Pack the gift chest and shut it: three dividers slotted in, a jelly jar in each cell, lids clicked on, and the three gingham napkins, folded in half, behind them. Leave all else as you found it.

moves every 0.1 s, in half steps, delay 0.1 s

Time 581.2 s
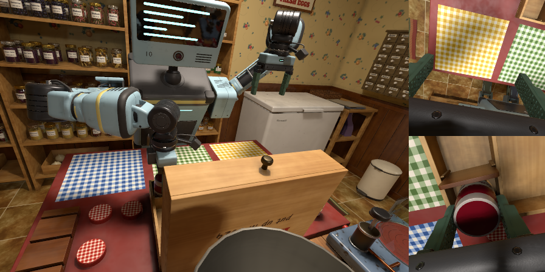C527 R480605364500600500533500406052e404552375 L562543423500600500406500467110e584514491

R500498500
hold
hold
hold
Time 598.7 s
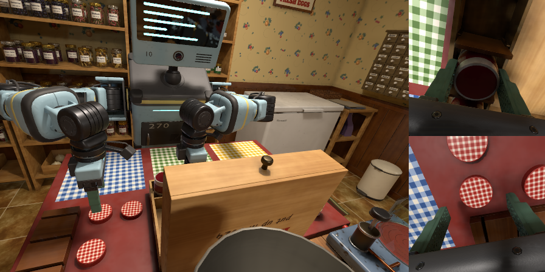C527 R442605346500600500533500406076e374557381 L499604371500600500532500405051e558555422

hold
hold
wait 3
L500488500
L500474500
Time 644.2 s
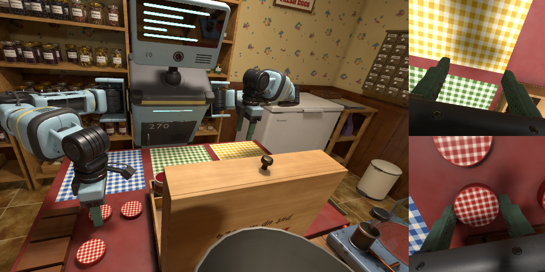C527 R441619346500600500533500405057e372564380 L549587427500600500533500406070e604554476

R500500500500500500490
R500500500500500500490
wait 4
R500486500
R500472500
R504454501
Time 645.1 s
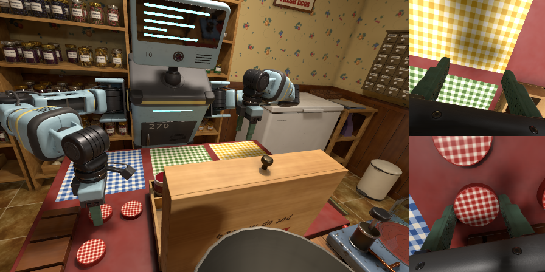C527 R441617346500600500533500405057e372563381 L549587427500600500533500406070e604554476

R512440505e510470501
R527432512e524462498 Le497490503
R542432517
R552434521
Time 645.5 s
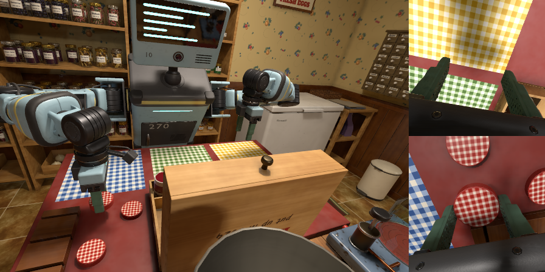C527 R445604347500600500533500405057e377555380 L549587427500600500533500406070e604553477

R555438523
R559440525
R560446523
R566460529
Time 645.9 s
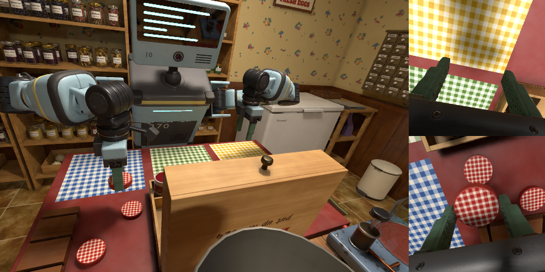C527 R456592351500600500532500405057e385550379 L549587427500600500533500406070e604553477

R572480531e561476496
R578492534e565480497
R581498534500498500500e569486499
R581502534
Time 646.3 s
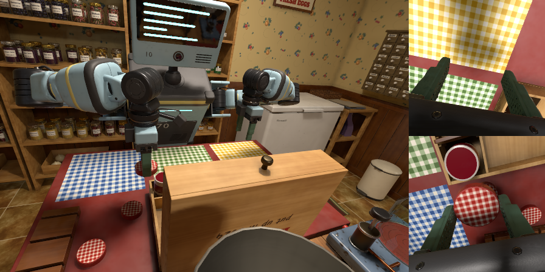C527 R474586359500600500533500405057e403544378 L549587427500600500533500406070e604553477

R582502535
R582502535
R579500535
R579500535
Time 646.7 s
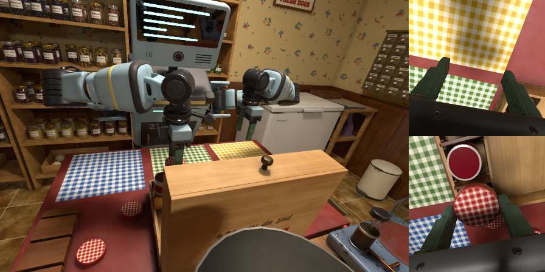C527 R492586367499600500533500406057e420543379 L549587427500600500533500406070e604553477

R581502534
R573504530
R563506526
R547508519
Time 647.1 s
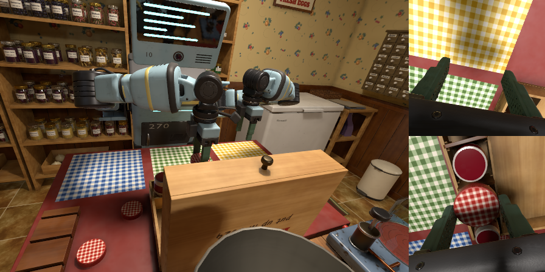C527 R509587374499600500533500406057e435544383 L549587427500600500533500406070e604553477

R532508513
R516504506
hold
hold
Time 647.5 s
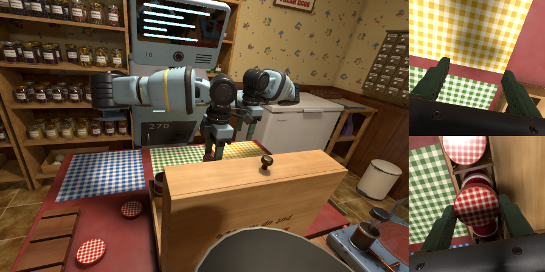C527 R515588376500600500533500406057e440544385 L549587427500600500533500406070e604553477

hold
R500504500
R501506499
R503508500
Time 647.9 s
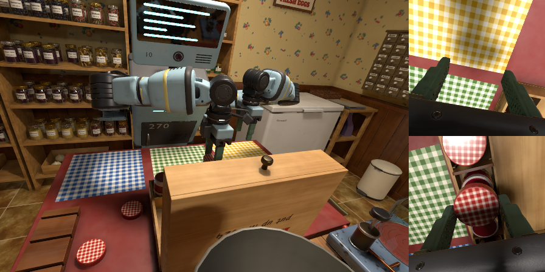C527 R515588376500600500533500406057e439544385 L549587427500600500533500406070e604553477

R503510500
R503512500
R503510500
R503510500
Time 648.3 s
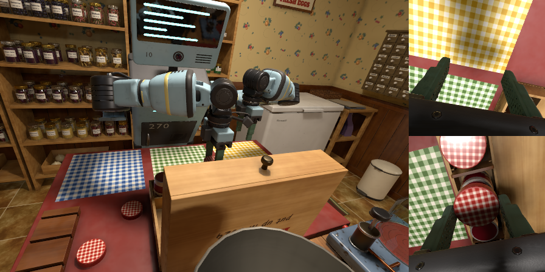C527 R515591376500600500533500406057e440546385 L549587427500600500533500406070e604553477

R500510500
R500512500
R500512500501502499500
R500512500e499498499
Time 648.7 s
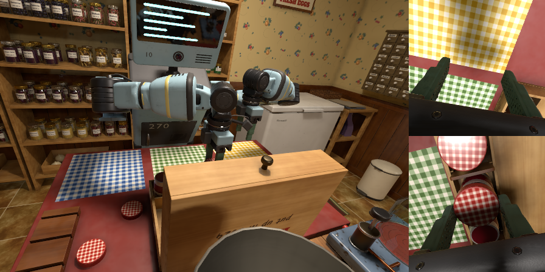C527 R516593376500600500533500405057e440547384 L549587427500600500533500406070e604553477

R500510500
R500510500
R500512500
R500512500
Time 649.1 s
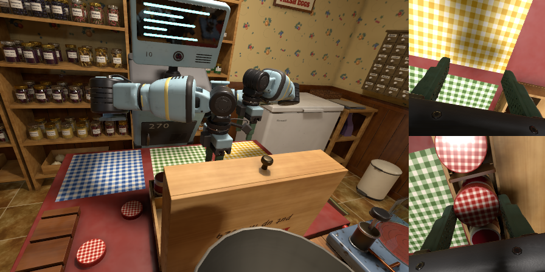C527 R516595376500600500533500405057e439547384 L549587427500600500533500406070e604553477

R500512500
R500510500
R500510500
R501510499
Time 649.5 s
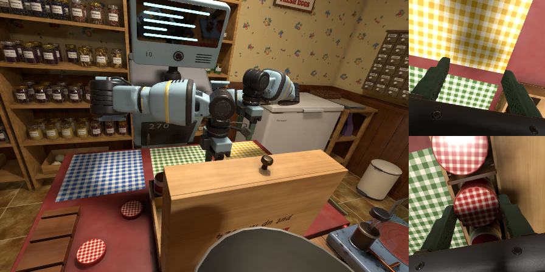C527 R516598376500600500533500405057e439548383 L549587427500600500533500406070e604553477

R501512499
R500510500
R500500500
hold
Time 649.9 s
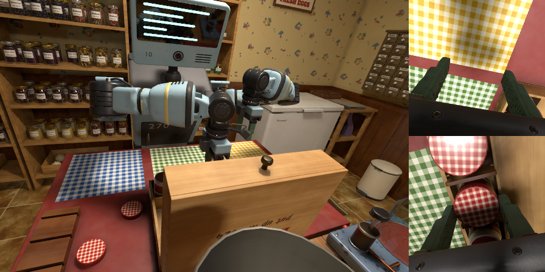C527 R516599376501600500532500405057e439549383 L549587427500600500533500406070e604553477

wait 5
R500502500
hold
R500504500
R501506501
R501508501
R500510500
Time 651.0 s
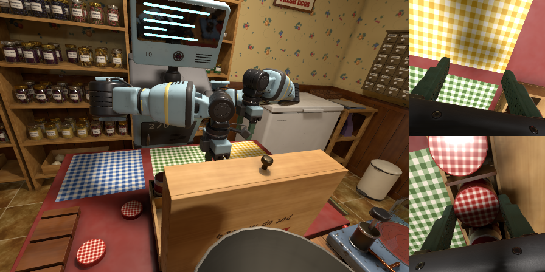C527 R516599376501600500532500405057e439549383 L549587427500600500533500406070e604553477

R500512500
R500514500
R501516501
R501518501
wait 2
R500516500
R500510500
R500504500
R500498500
R500492500
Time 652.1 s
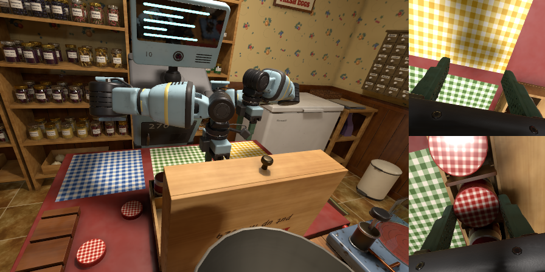C527 R516599376501600500532500405057e439549383 L549587427500600500533500406070e604553477

hold
hold
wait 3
R500500500
R500502500
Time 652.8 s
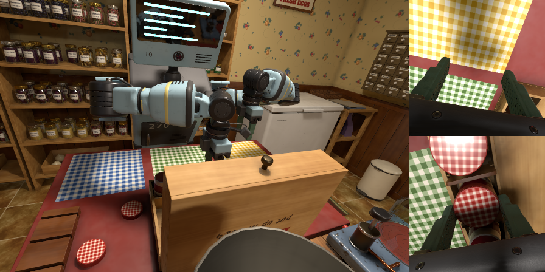C527 R516599376500600500533500405057e439549383 L549587427500600500533500406070e604553477

R500502500
hold
hold
R500500500500500500514
R500500500500500500513
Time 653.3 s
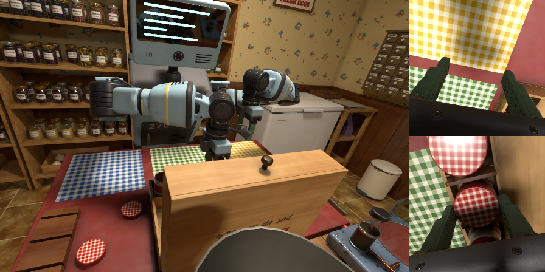C527 R516599376500600500533500405057e439549383 L549587427500600500533500406070e604553477

hold
hold
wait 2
R500498500
R500488500
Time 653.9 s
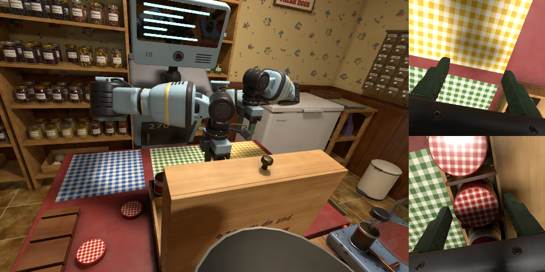C527 R516599376500600500533500405070e439549383 L549587427500600500533500406070e604553477

R499474501
R496462499
R487454493
R464468483
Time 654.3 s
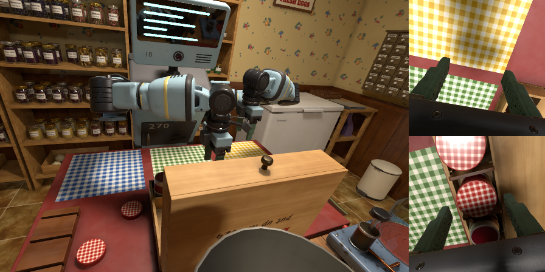C527 R514591375500600500532500405070e439545384 L549587427500600500533500406070e604553477

R440486474
R428496469
R425498466
R426500465
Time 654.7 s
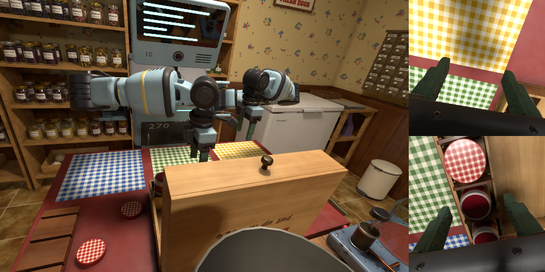C527 R499589369501600500532500405070e424545379 L549587427500600500533500406070e604553477

R426500465e432500489
R425500466e430498493
R427498467
R425500466
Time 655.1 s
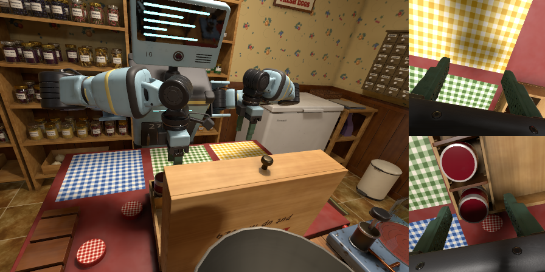C527 R485589362501600500532500405070e412545378 L549587427500600500533500406070e604553477

R425502466
R431512469
R438526470
R448546471499498501500
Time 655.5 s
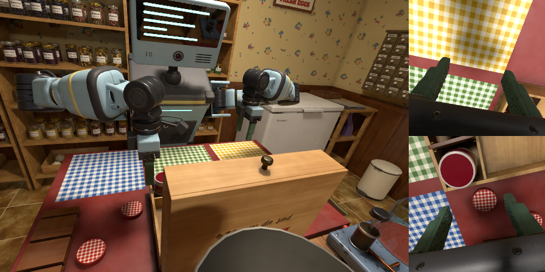C527 R468592354500600501533500405070e395549377 L549587427500600500533500406070e604553477

R458562475
R474572484e474526498
R488574492e487526496
R496572496
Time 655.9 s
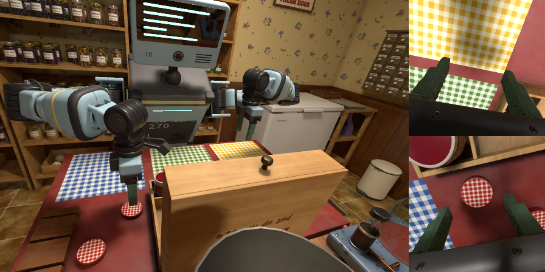C527 R461605351500600500534500406070e390554377 L549587427500600500533500406070e604553477

R499564499
R500548500
R500532500
R500518500
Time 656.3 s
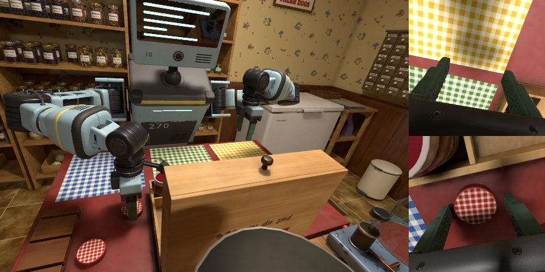C527 R461618351500600500534500406070e389560375 L549587427500600500533500406070e604553477

hold
hold
hold
R500498500500500500460
R500498500500500500460
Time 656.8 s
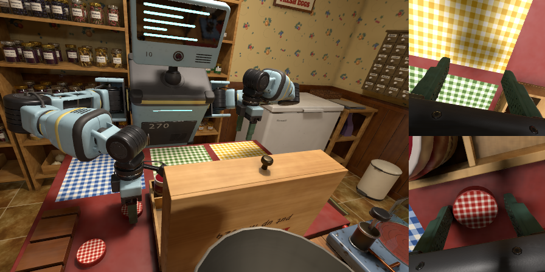C527 R461619351500600500534500406068e389561375 L549587427500600500533500406070e604553477

R500500500500500500460
R500500500500500500460
R500500500500500500490
R500500500500500500490
R500500500500500500490
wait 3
R500488500
R500472500
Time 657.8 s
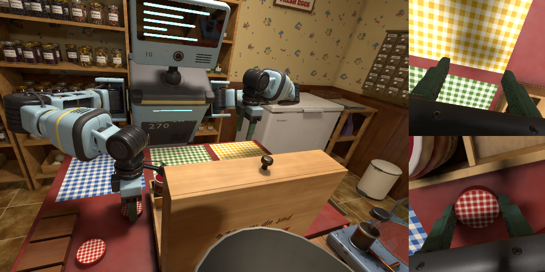C527 R461618351500600500534500406057e389561375 L549587427500600500533500406070e604553477

R500450500
R501436501
R504422504
R507416510e512456508
